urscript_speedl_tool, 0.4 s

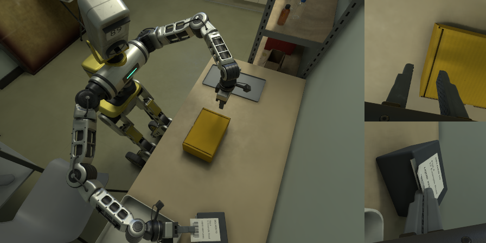R -5 818 8, 91 42 3, 42 -91 1, 0. L 164 746 538, 1 100 0, -48 0 -88, 33. Base. Camera 908, -4 86 51, 100 5 0

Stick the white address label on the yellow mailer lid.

speedl(in_tool([0.005, 0.044, -0.080, -0.06, -0.11, 0.03]), a=5) # right
rq_move(255) # right
speedl(in_tool([0.000, 0.000, 0.000, 0.00, 0.00, 0.00]), a=5) # left
rq_move(179) # left
set_base([0.000, 0.000, 0.000])
